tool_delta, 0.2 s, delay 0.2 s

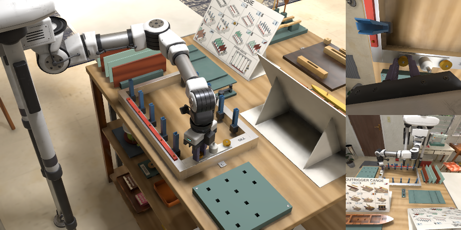R 83 928 884, 0 100 -1, 66 0 75, 25. Base. Camera 992, 0 65 76, 100 0 0

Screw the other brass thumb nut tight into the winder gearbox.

R500500500500500434510 B500500500
